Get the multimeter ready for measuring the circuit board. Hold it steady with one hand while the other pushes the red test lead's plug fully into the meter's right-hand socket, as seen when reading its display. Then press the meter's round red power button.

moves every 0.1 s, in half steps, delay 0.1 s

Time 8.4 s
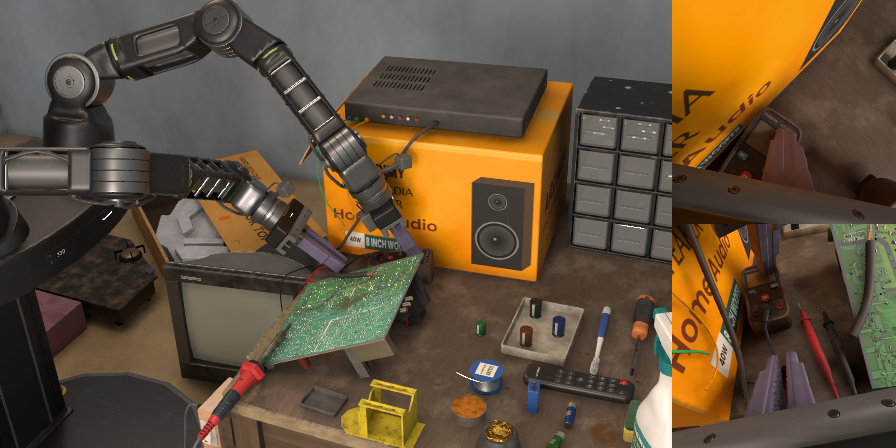C531 R487761655575562480474500403009e401676604 L523753645547588503516495401000e438651694

R499480498498480499500
R504470499499472496500
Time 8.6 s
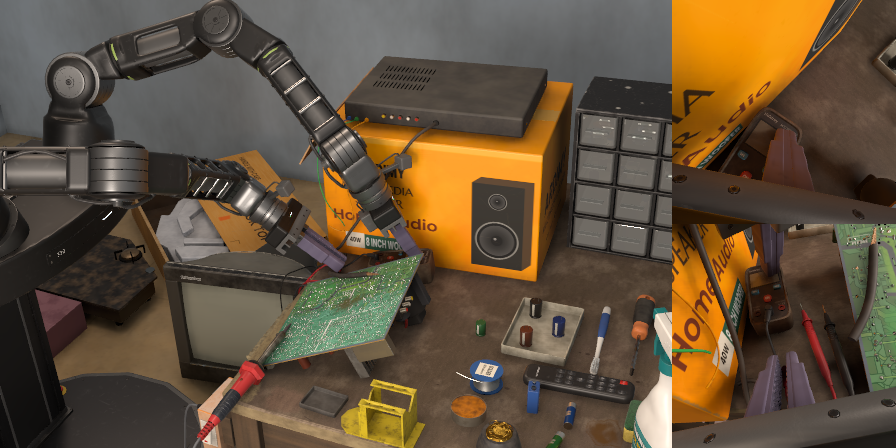C531 R486760655576562483479499402009e401675602 L523753645547588503516495401000e438651694

R506466498499468496500
R508470498497466497500
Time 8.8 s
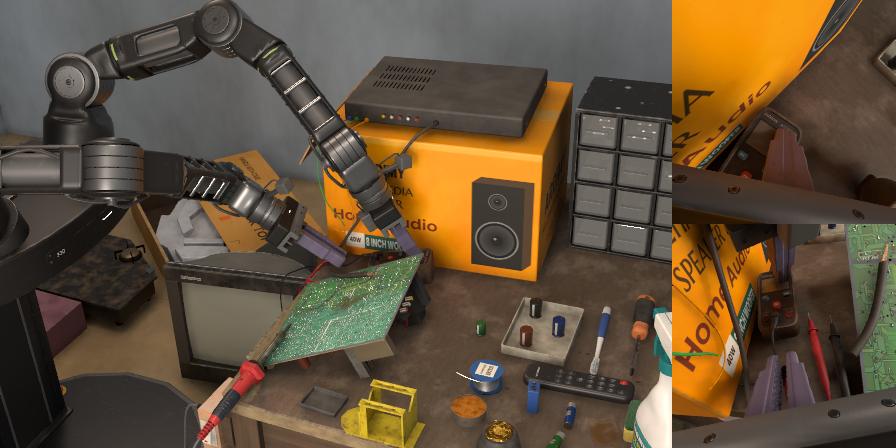C531 R487756655579561492491499400009e400672597 L523753645547588503516495401000e438651694

R510476497497464495500
R507484496498464494500
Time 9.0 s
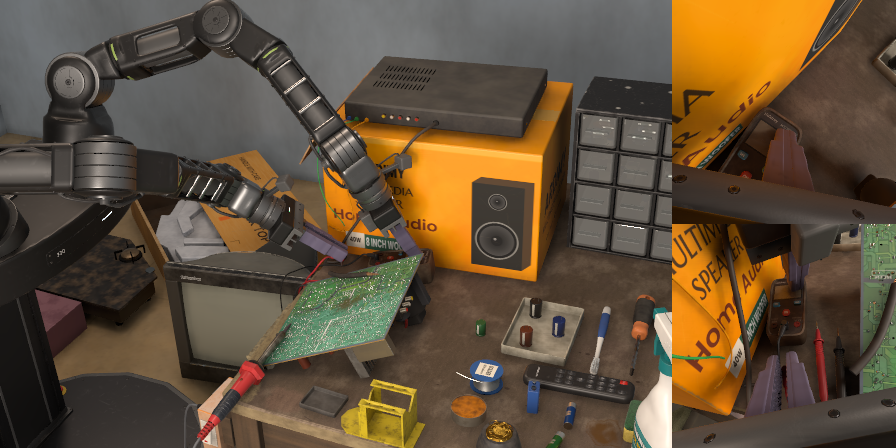C531 R488753655580560502504497400009e399668592 L523753645547588503516495401000e438651694

R505490497499466496500
R508492498499466496500
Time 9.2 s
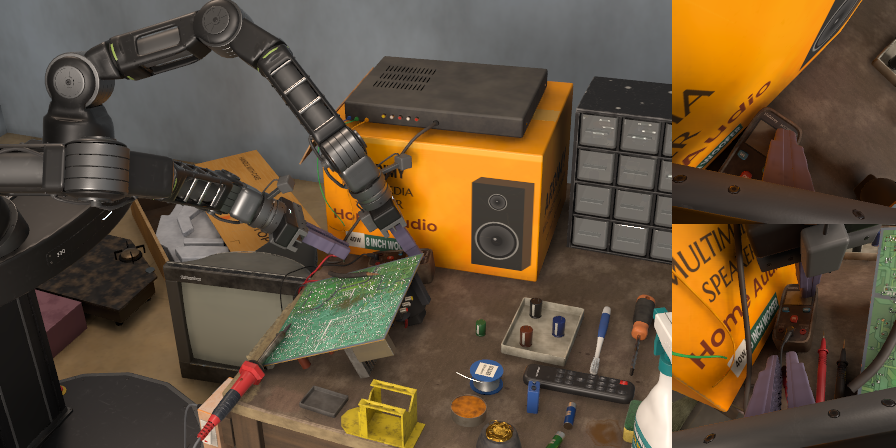C531 R489752654580558512517497402009e398666587 L523753645547588503516495401000e438651694

R510492497497464497500
R508492498497464497500
